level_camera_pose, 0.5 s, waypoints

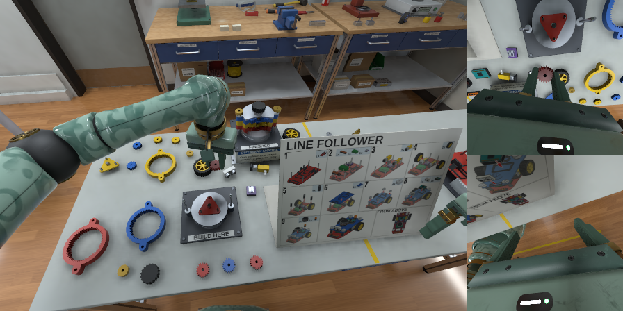R 497 452 154, 0 99 -11, 100 0 1, 110. L -50 427 330, 1 100 0, -97 1 22, 27. Base. Head 0 50. Camera 567, 0 77 64, 100 0 0
R624613288500599489600500501110 L488607333501600500403501522027 B500500500 E500500

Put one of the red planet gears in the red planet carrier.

L488607332501600501403501523018 B453465568 E499501
